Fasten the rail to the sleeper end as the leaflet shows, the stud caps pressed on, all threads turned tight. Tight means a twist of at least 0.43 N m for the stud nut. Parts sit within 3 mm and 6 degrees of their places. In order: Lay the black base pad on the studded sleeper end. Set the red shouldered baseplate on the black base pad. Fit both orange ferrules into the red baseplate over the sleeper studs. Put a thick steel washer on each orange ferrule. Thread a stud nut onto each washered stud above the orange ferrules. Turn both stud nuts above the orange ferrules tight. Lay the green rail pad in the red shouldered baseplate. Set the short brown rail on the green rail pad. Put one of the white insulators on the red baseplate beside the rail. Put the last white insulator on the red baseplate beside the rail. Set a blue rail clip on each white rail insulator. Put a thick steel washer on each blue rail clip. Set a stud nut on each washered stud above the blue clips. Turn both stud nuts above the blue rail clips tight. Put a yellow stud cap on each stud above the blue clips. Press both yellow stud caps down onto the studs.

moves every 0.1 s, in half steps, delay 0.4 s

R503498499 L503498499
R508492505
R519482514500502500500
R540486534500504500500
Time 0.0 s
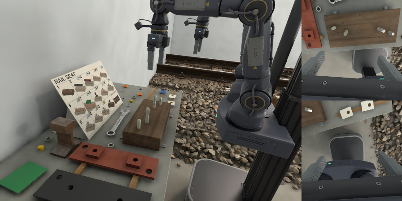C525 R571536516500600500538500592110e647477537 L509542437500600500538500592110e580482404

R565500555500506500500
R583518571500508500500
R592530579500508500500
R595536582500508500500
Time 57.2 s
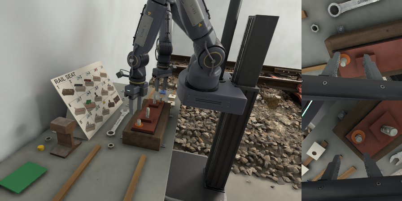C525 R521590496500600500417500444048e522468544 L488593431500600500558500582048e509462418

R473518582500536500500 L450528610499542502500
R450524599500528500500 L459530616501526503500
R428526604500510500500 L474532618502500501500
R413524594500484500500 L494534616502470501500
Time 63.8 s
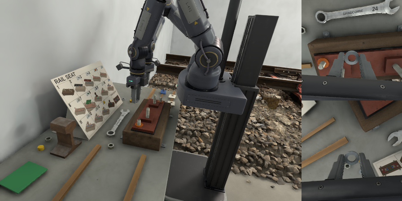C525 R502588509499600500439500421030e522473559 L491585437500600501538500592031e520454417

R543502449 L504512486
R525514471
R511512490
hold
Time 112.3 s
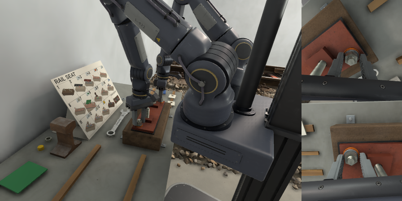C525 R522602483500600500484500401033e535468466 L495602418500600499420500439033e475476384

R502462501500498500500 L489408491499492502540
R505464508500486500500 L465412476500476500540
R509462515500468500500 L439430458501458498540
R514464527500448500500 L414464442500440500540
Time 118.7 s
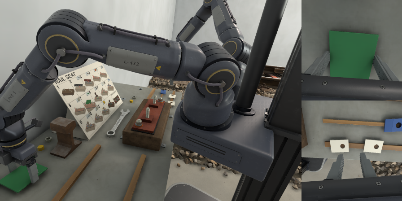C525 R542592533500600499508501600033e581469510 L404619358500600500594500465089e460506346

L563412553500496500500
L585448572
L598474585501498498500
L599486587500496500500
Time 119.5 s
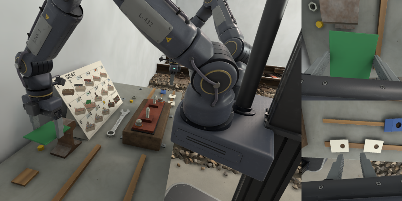C525 R542592533500600499508501600033e581469510 L427589378499600500595501468089e474473353

L600490586500496500500
L602490589
L602492587501496498500
L602492587
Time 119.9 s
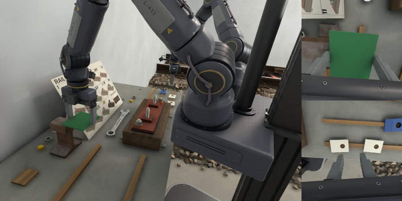C525 R542592533500600499508501600033e581469510 L448588397500600500596500471089e480465364

L598492585500496500500
L602492589500496500500
L603492588500496500500
L600492586501496498500
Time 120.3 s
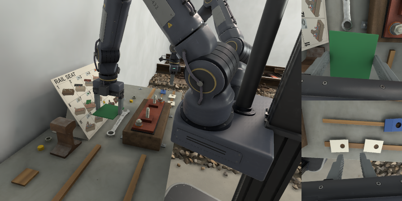C525 R542592533500600499508501600033e581469510 L469586416500600500596500473089e487460378

L600496586501496498500
L596506584
L580530569500498500500
L559550549
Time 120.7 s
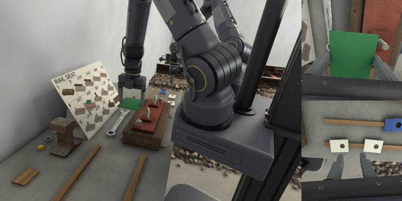C525 R542592533500600499508501600033e581469510 L490585435499600500597500476089e497459395

L534552528503498499500
L514540511
L503522499
L499506497500500500500
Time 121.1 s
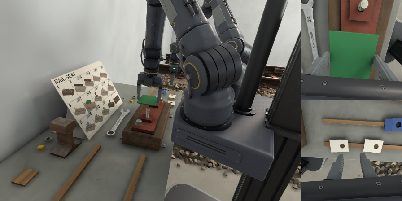C525 R542592533499600499508501600033e581469510 L507590450500600499597500478089e507464411

hold
hold
hold
hold
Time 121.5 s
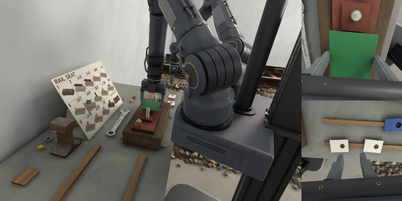C525 R542592533499600499508501600033e581469510 L509596451500600500598500478089e507468416

L500498496
L499498494
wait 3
L502514497
L502528497
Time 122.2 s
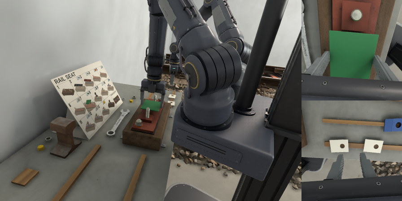C525 R542592533499600499508501600033e581469510 L509596451500600500598500478089e507467415

L501530498
L501524498
L501522498
L499520497
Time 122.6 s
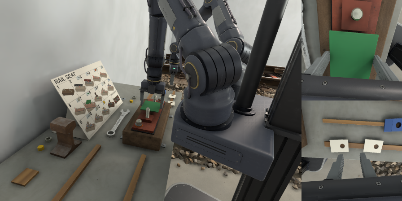C525 R542592533499600499508501600033e581469510 L509599451500600500598500478089e507469417

L499512497
hold
hold
hold
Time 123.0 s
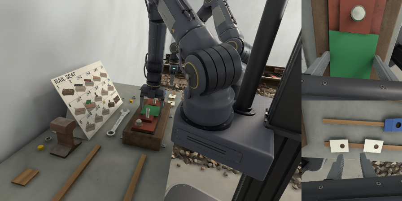C525 R542592533499600499508501600033e581469510 L509604451500600500598500478089e507473421

hold
L501498498
hold
hold
hold
L499498497500500500513
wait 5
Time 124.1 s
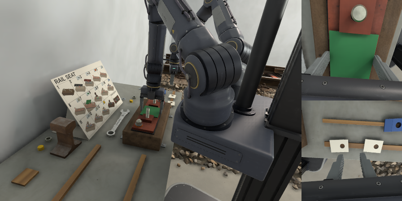C525 R542592533499600499508501600033e581469510 L509605451500600500598500478089e507473421

L501492498
L502476497
L502462497500500500478
L500460496
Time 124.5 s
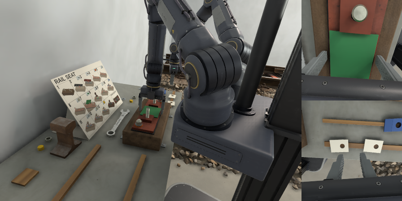C525 R542592533499600499508501600033e581469510 L509604451500600500598500478102e507473421

L491460492500496500500
L472456480500486500500
L448456466500474500500
L420464448500460500500
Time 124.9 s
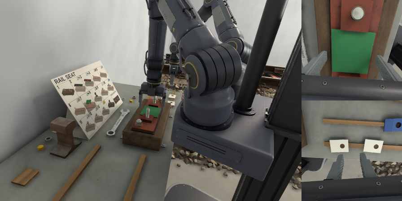C525 R542592533499600499508501600033e581469510 L509598451500600500598500478102e507469417

L403474437500452500500
L391480430500446500500
L387484428500444500500
L386486426500444500500
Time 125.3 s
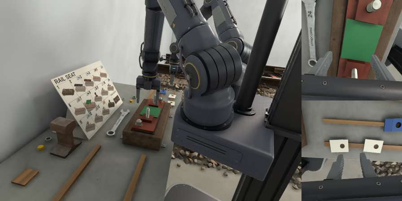C525 R542592533499600499508501600033e581469510 L498590444500600500600500496080e503462406

L386486426500444500500
L388486430502444501500
L388486430499444502500
L386486426499442502500
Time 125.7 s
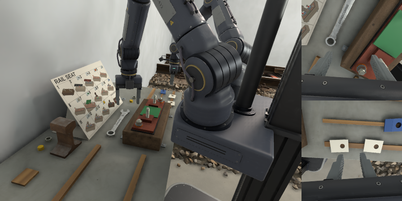C525 R542592533499600499508501600033e581469510 L475586430501600500593500536080e494461393

L389486429500444500500
L391486430500444500500
L395492435500448500500
L408504443499454502500
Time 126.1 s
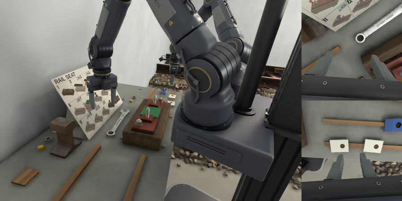C525 R542592533499600499508501600033e581469510 L450583415500600500571500571080e486462383

L430514454499464502500
L459524472500478500500
L482524487502490501500
L496514495
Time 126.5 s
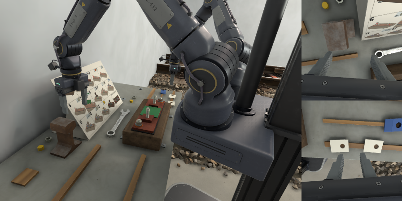C525 R542592533499600499508501600033e581469510 L429582401501600500540500592080e479468378

hold
hold
hold
hold
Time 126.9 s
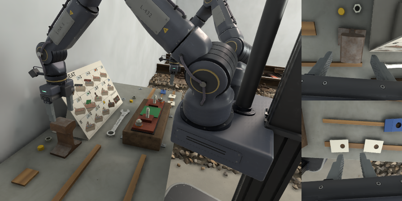C525 R542592533500600499508501600033e581469510 L423587397500600500529499596080e475473377

L502498501
hold
hold
L503500499
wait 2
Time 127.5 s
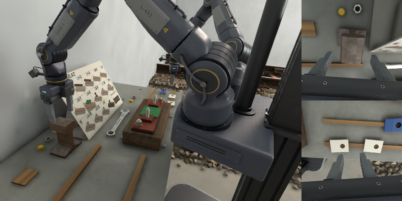C525 R542592533500600499508501600033e581469510 L423586398500600500530500596080e475473378

L498514499
L498534499499500502500
L498550499
L498558499
L501562498
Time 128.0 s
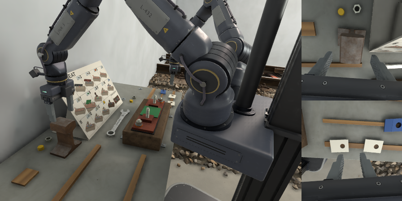C525 R542592533499600499508501600033e581469510 L423588398500600500530500596080e475473378

L502562497
L501552498
L501536498
L501518498
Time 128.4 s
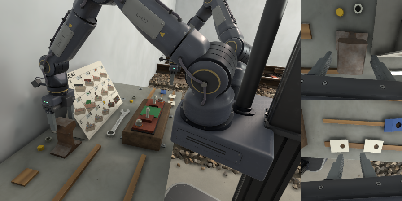C525 R542592533500600499508501600033e581469510 L422600398500600500530500596080e470481380

hold
hold
L502498501500500500460
L502498501500500500460
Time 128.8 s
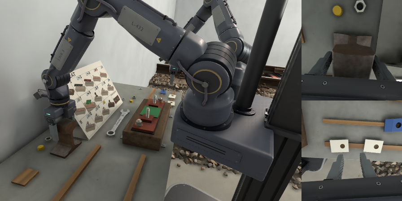C525 R542592533500600499508501600033e581469510 L422608398500600500529500596080e468487381

L501500498500500500460
hold
L501498498
L503498499500500500460
L503498499500500500490
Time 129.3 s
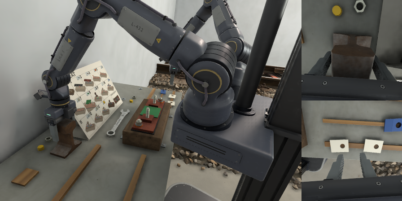C525 R542592533500600499508501600033e581469510 L422608398500600500529500596080e468487382

L503498499500500500490
L503498499500500500490
hold
hold
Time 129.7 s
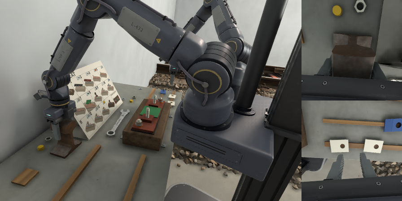C525 R542592533500600499508501600033e581469510 L422608398500600500529500596058e468487382

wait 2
L503490499
L503482499
L503468499
L500452500
L494446501
L496434502
L503440499
L504440498501498503500
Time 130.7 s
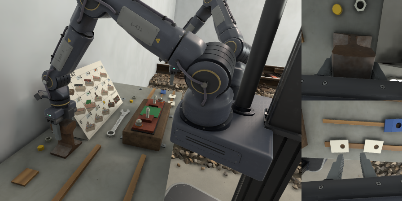C525 R542592533500600499508501600033e582469510 L423607397501600499529500596058e469485381

L516442493500494500500
L523440493500490500500
L531446491500490500500
L530458490500490500500
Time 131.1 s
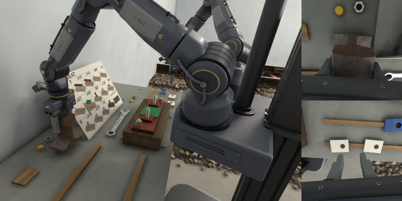C525 R542592533500600499508501600033e582469510 L423598397500600500529500596058e472479380

L522470490500492500500
L516476493502494501500
L517478496502496501500
L524476496500494500500
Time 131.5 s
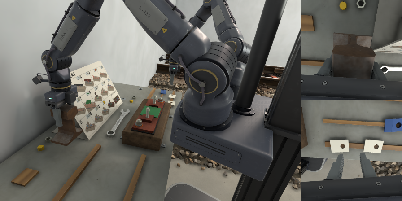C525 R542592533500600499508501600033e582469510 L428590396500600500523500597058e477471378

L538470500500492500500
L551466508500492500500
L566460522500494500500
L575460535500496500500
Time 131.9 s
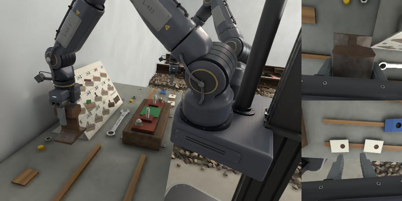C525 R542592533500600499508501600033e582469510 L431588394500600500519500598058e479468377

L580458550
L580460557
L577460562500504500500
L576462559
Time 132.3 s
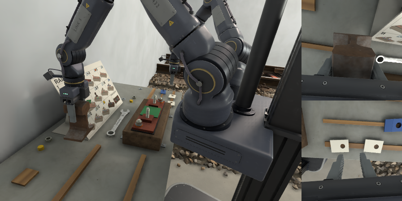C525 R542592533500600499508501600033e582469510 L442584397499600500513500599058e487461379

L575462558500504500500
L576462559
L576462559500504500500
L575460558500504500500
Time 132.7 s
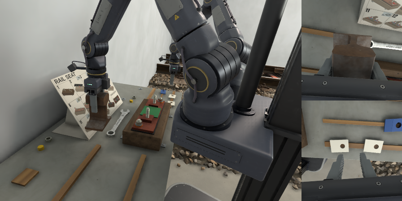C525 R542592533500600499508501600033e582469510 L459579409500600500514500599058e497455385

L575462558500504500500
L575462561
L575462558501504498500
L572462559e549496523
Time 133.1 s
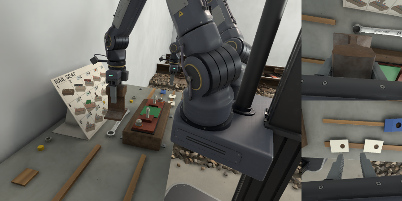C525 R542592533500600499508501600033e582469510 L474574422500600499517501599058e507451390

L570464558502504501500e550498526
L568468557502504501500e544502525
L563482546e532508525
L549496538502502501500e521514530
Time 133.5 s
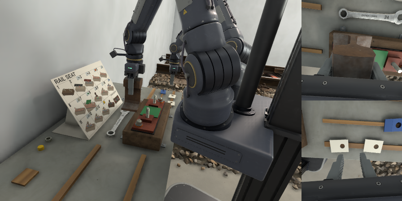C525 R542592533500600499508501600033e581469510 L490569435500600499519501598058e518449395

L538514526e513520536
L528526520502502501500
L517532511
L508530505
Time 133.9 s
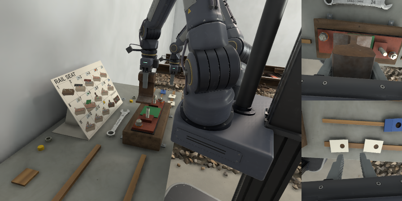C525 R542592533500600499508501600033e581469510 L504568446500600499521501598058e526450401

L503520499
L501506498
hold
hold
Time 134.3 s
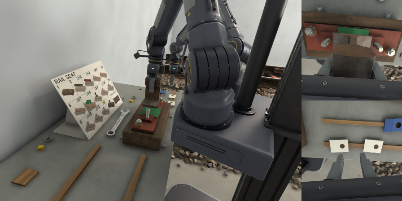C525 R542592533499600499508501600033e581469510 L509576451499600500522500598058e526454409

hold
L500484496
hold
L500490496
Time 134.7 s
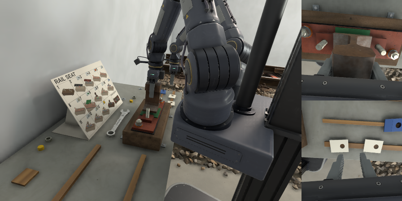C525 R542592533499600499508501600033e581469510 L509581451500600500522500598058e526456411

L498494496
L499498494
L500498496
L502500497
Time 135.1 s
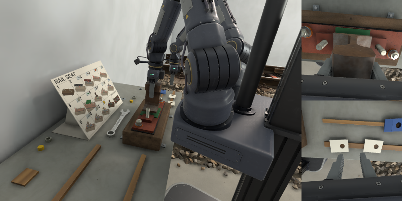C525 R542592533499600499508501600033e581469510 L509581451499600500522500598058e526456411

L501498498
L499496497
L499494497
L501490498
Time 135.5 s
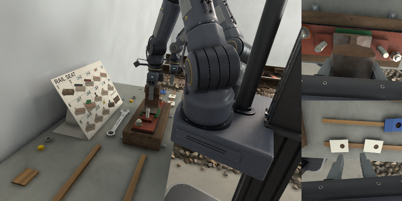C525 R542592533499600499508501600033e581469510 L509584450500600500522500598058e525458413

L502490497500500500500
hold
hold
L501484498
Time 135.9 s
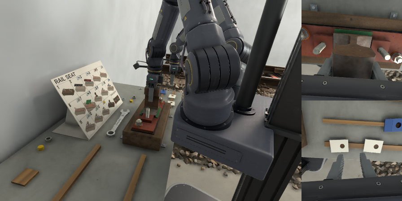C525 R542592533499600499508501600033e581469510 L509586451500600500522500598058e524459414

hold
hold
hold
L499498497500500500514
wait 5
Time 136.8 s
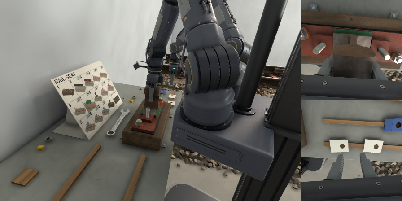C525 R542592533499600499508501600033e581469510 L509586451500600500522500598058e524459414

hold
L502500497
hold
hold
hold
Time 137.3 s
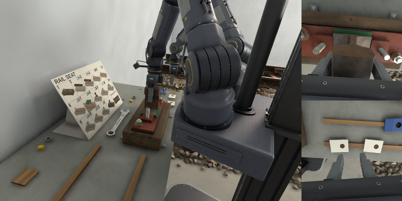C525 R542592533499600499508501600033e581469510 L509586451500600500522500598072e524459414

hold
hold
L500498496
L499498494
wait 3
R503484502502490501531 L501478498
R506474509503478499500 L502456497
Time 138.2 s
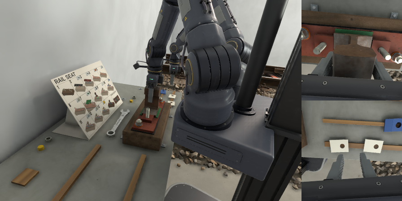C525 R542592533499600499508501600033e581469510 L508586450500600500522500598072e524459414

R511484521501456498500 L502432497
R515504533500438500500 L502422497
R517520537500430500500 L500430500
R515526533500434500500 L501450498500496500500
R510522525500448500500 L503458495500484500500
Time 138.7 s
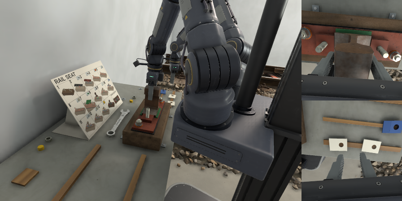C525 R543589535500600500496500600042e584468510 L509580450500600500522500598072e526454409

R508516517502462501500 L509456489500466500500
R508516514502466501500 L515454483500444500500
R509524520503458499500 L519456481500428500500
R513536529501444498500 L519464484500428500500
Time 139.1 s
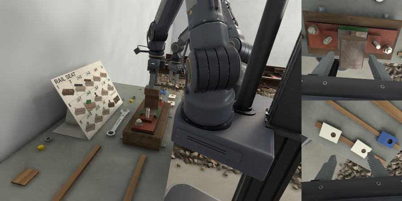C525 R546594542500600499450501587064e589475516 L509567450500600500519500598072e529449401

R516548536500432500500 L516472486500438500500
R517556534500434500500 L512480489500452500500
R514556527502444501500 L509482489500460500500
R507546516502464501500 L511482486500450500500
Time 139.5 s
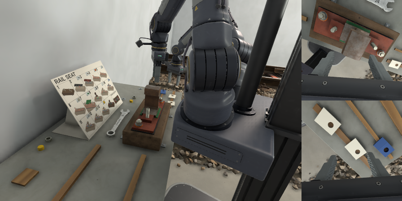C525 R548599547500600500427500568064e591481520 L512557448500600500477500597072e537445395

R503534507502480501500 L518480483500434500500
R502518501 L521484482500426500500
L519492481500430500500
L513506487500448500500
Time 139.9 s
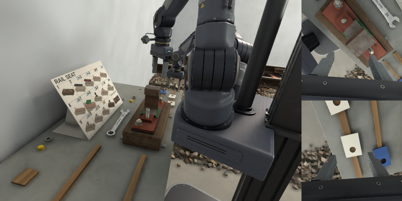C525 R551611554500600500405500530064e593493525 L514553446500600500444500583072e542444391

L507518493500470500500
L501514494500488500500
L500504496
hold
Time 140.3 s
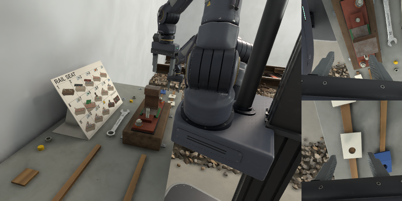C525 R551614555499600500403499526064e593495526 L518551442500600500411500545072e550443390

hold
R499512497
R499526497
R499536497498500499500
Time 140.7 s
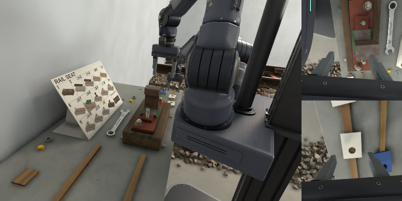C525 R551614555499600500403499526064e593495526 L518553442500600500407500537072e550444391

R499536497
R499528497
R499518497
R501508498
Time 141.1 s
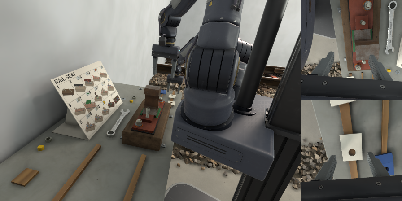C525 R551619554500600500403500526064e592499527 L518553442500600500407500537072e550444391

R501502498
hold
R501498498501500498460
R501496498501500498460
